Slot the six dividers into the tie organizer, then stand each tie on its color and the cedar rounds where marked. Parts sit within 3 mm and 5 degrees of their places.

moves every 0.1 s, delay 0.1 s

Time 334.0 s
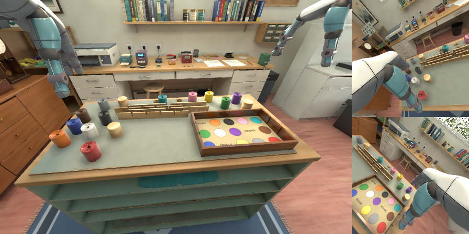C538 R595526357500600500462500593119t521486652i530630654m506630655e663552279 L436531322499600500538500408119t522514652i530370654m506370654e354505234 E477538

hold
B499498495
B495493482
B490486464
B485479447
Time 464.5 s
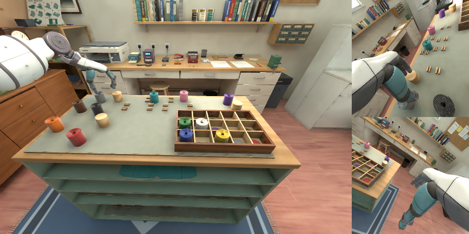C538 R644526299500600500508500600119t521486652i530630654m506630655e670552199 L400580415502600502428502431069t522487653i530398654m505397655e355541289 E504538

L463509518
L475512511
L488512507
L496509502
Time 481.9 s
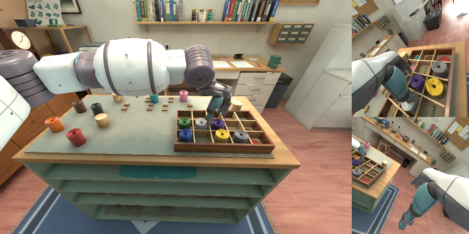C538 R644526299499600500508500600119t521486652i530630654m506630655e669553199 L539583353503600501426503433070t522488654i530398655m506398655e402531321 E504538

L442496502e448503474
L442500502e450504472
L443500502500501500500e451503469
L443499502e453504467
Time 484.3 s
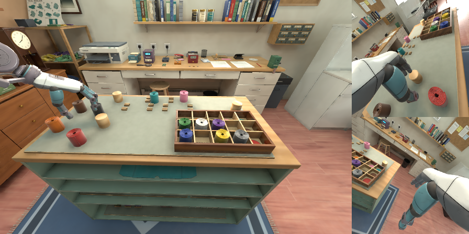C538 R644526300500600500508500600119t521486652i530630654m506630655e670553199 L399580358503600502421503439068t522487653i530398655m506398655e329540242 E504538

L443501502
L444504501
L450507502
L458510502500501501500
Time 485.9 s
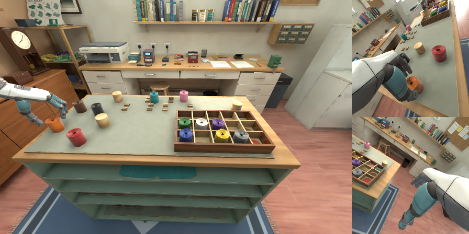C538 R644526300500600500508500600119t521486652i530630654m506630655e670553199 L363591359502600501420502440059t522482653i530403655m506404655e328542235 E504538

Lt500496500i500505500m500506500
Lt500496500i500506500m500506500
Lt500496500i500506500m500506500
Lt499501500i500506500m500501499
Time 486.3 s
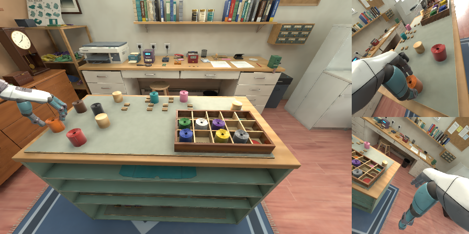C538 R644526300500600500508500600119t521486652i530630654m506630655e670553199 L363592359502600501420502440049t522479653i530409655m506410655e328542235 E504538

Lt500497500i500501500m500502499
Lt500493499i500502499m500502499
Lt501488499i500504499m500504499
hold
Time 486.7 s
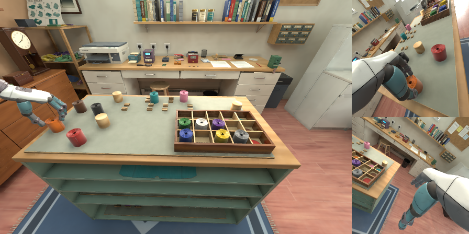C538 R644526300500600500508500600119t521486652i530630654m506630655e670553199 L363592359502600501420502440048t522479653i530411655m506411655e328542235 E504538

L500498500t500489499i499506499m500505499
L501490500i499507499
L503479501500501500500
L513465501500502500500
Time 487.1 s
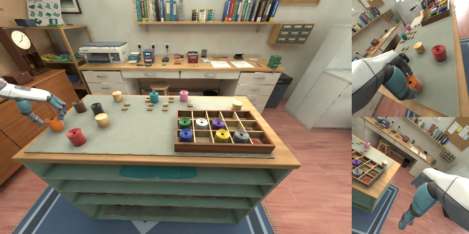C538 R644526300500600500508500600119t521486652i530630654m506630655e670553199 L364590359502600501420502440047t522478654i530411655m506411655e328542235 E504538

L527458502500503500500
L546462504500503500500
L561473505499504500500
L570486505499504500500e507498526
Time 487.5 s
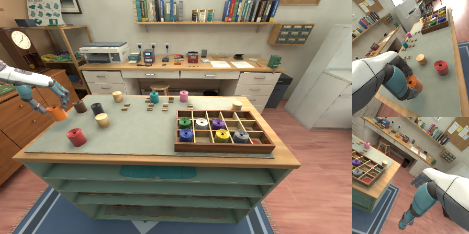C538 R644526300500600500508500600119t521486652i530630654m506630655e670553200 L377575360502600501417502444047t522478654i530411655m506411655e329541239 E504538

L573494506500504500500e509498528
L573498506500504499500e510500529
L572500506500504499500e512500532
L572501506500504499500e515500536
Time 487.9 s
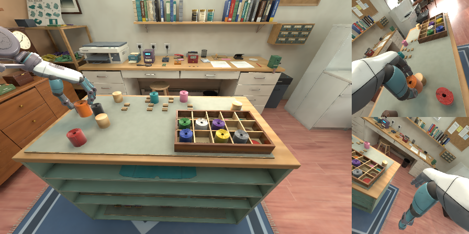C538 R644526300500600500508500600119t521486652i530630654m506630655e670553200 L406572362502600500414501448047t522478654i530411655m506411655e332541251 E504538

L573500506500504499500e518500539
L573500505500504499500e520500540
L572500505500504500500e524500543
L572499505501504500500e527499544
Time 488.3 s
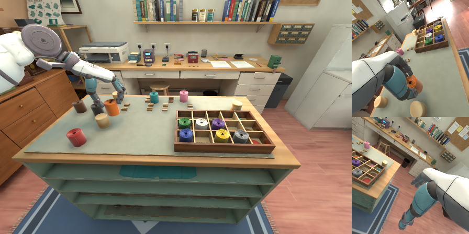C538 R644526300500600500508500600119t521486652i530630654m506630655e670552199 L435572364502600500412501453047t522478654i530411655m506411655e340540267 E504538

L573499506501504499500e531499545
L573500506500504499500e532499543
L573500505500504499500e537496544
L572501505500504499500e540496543
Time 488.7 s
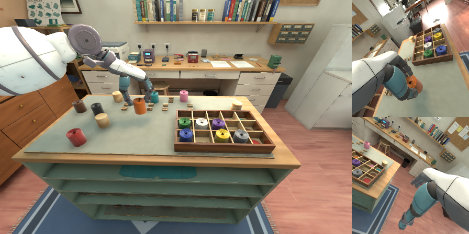C538 R644526299500600500508500600119t521486652i530630654m506630655e670552199 L465572366502600499409501458047t522478654i530411655m506411655e352539285 E504538

L572499506501504499500e542497541
L572500505501504499500e547498541
L572500505501503500500e548498538
L572501506501503500500e551498536
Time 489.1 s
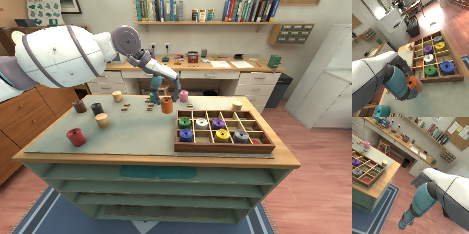C538 R644526300500600500508500600119t521486652i530630654m506630655e670553199 L494572368502600499407502463047t522478654i530411655m506411655e370538302 E504538

L570503505501504499500e553497533
L563505505500504499500
L552507504
L534511503501501499500
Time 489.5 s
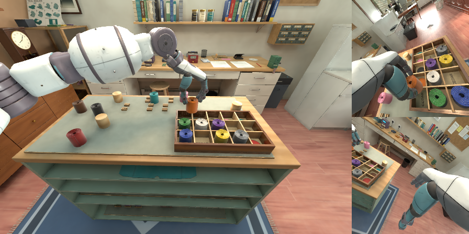C538 R644526300500600500508500600119t521486652i530630654m506630655e670553199 L521574370502600499405501468047t522478654i530411655m506411655e391537316 E504538

L519512502501501499500
L506509501
hold
hold
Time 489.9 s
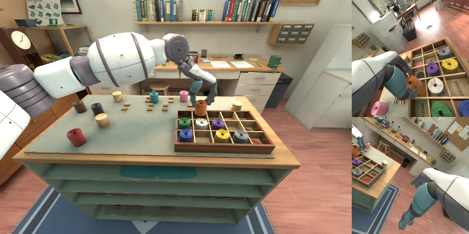C538 R644526300500600500508500600119t521486652i530630654m506630655e670553199 L529578371502600499405502469047t522478654i530411655m506411655e399540320 E504538

hold
hold
L500508500502500500500t500491498i500505499m500504499e497500499
L500518499t500492499e497504499
L499526499502500500500i500504499
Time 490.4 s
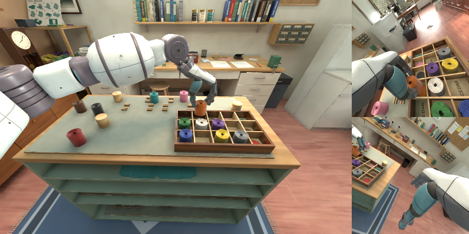C538 R644526300500600500508500600119t521486652i530630654m506630655e670553199 L529579371503600500405503469047t522478654i530411655m506411655e399540320 E504538

L499528499t500493499m500503499
L500525500i500503499
L500517500
L500507500
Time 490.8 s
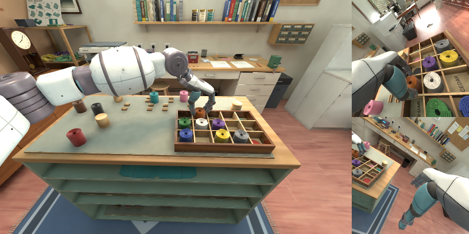C538 R644526300500600500508500600119t521486652i530630654m506630655e670553199 L529589370503600502405503469047t522479653i530411654m505411655e398545319 E504538

L500503500i500503500
L500501500t500494500
hold
hold
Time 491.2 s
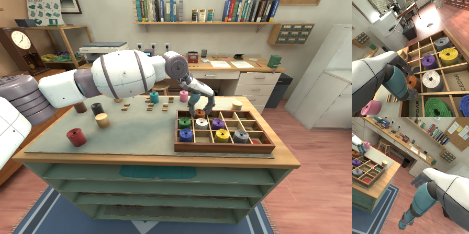C538 R644526300500600500508500600119t521486652i530630654m506630655e670553200 L529591371503600502405503469048t521479653i530411655m505411655e398546319 E504538

hold
Lt500497500i500502500m500501500
L500501500500501500500t500500499i499500500m500501500
Lt500501500i500499500m500499500
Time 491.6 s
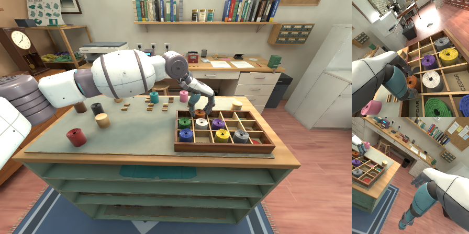C538 R644526300500600500508500600119t521486652i530630654m506630655e670553199 L529591371502600502405503469048t521479654i530411655m505411655e398546319 E504538

hold
Lt500501500i500499500m500499500
Lt500502500i500498500m500499500
Lt500506500i500495500m500494500
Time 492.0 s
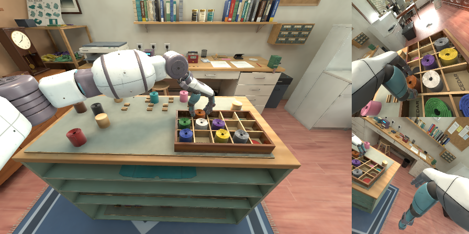C538 R644526300500600500508500600119t521486652i530630654m506630655e670553199 L529591371502600502405503470051t521480653i530409655m505409655e398546319 E504538

L500498500t500509500i500490500m500490500
L499491500t500511500i500490500m500490500
L497483500500499500500t500505500e497489499
L485478496500498500500t500499500m501497499e486487494
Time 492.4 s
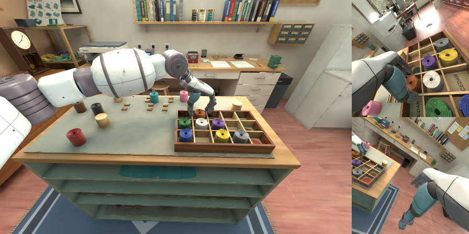C538 R644526299500600500508500600119t521486652i530630654m506630655e670553199 L528589371502600502405503470071t521490653i530399655m505399655e398545319 E504538

L470478492500497500500t500496500e472488487
L455483489500496500500e460493480
L448490487499496500500e455496475
L445496487499496500500e453499471
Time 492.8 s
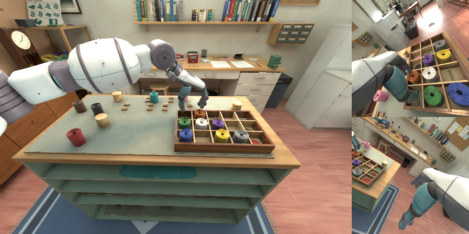C538 R644526299499600500508500600119t521486652i530630654m506630655e670553199 L515581367502600503406503465069t521487653i530398655m506397654e388541315 E504538

L445498487499495500500e453500468
L445500486499495500500e455502466
L445500486499495500500e458501465
L445500486499496501500e461500464
